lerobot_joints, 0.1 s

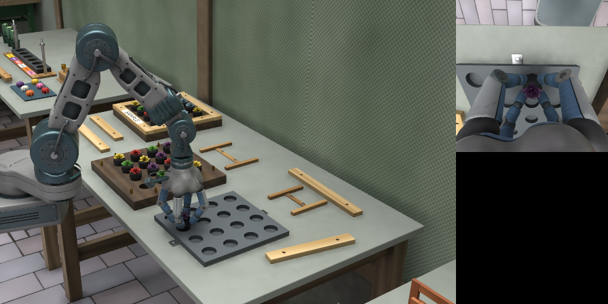R joints 56 -49 18 127 0 34 -67, 458 -178 44, 0 0 -100, 50 87 0, 33, tips 0 -25 158, 27 0 158, 0 27 158, -26 0 158. Torso joints 578. Base. Camera 87 -1547 894, 31 85 -42, 94 -34 1
{"j1.pos": 56.4, "j2.pos": -48.9, "j3.pos": 18.5, "j4.pos": 127.4, "j5.pos": 0.0, "j6.pos": 33.9, "j7.pos": -67.4, "grip.pos": 20, "thumb_x.pos": 0.0, "thumb_y.pos": -25.2, "thumb_z.pos": 157.6, "index_x.pos": 26.9, "index_y.pos": 0.0, "index_z.pos": 157.7, "middle_x.pos": 0.0, "middle_y.pos": 26.6, "middle_z.pos": 158.3, "ring_x.pos": -25.5, "ring_y.pos": 0.0, "ring_z.pos": 157.7, "t1.pos": 577.7, "forward.pos": 0.0, "left.pos": 0.0, "turn_left.pos": 0.0}

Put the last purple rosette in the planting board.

{"j1.pos": 56.1, "j2.pos": -49.0, "j3.pos": 14.6, "j4.pos": 127.0, "j5.pos": 0.0, "j6.pos": 38.1, "j7.pos": -67.1, "grip.pos": 11, "thumb_x.pos": 0.0, "thumb_y.pos": -17.6, "thumb_z.pos": 154.7, "index_x.pos": 17.3, "index_y.pos": 0.0, "index_z.pos": 153.6, "middle_x.pos": 0.0, "middle_y.pos": 14.7, "middle_z.pos": 153.7, "ring_x.pos": -17.4, "ring_y.pos": 0.0, "ring_z.pos": 154.2, "t1.pos": 577.8, "forward.pos": 0.0, "left.pos": 0.0, "turn_left.pos": 0.0}
